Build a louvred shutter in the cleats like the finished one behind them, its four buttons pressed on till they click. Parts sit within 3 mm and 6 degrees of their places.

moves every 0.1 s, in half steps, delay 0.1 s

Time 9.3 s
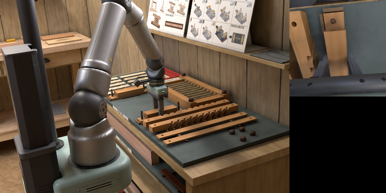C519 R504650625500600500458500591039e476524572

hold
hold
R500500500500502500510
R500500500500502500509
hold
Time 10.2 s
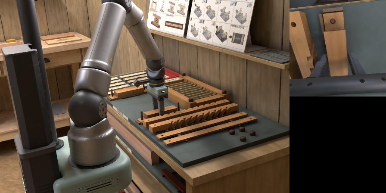C519 R504649625500600500458500591048e476524571

R503440499
R518434498
R550448493
R577468489
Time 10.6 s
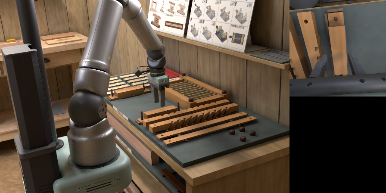C519 R510636624500600500458500591048e475519565

R587490488
R587506488
R584514489
R569514490
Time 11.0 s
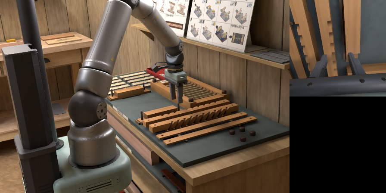C519 R529636621499600500458500591048e484523565

R545512494
R526508498
hold
R503500499
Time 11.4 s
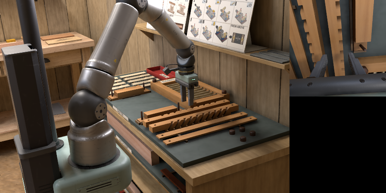C519 R536638620499600500458500591048e488525566

hold
hold
R499512502
R499526502501498498500
R500542500
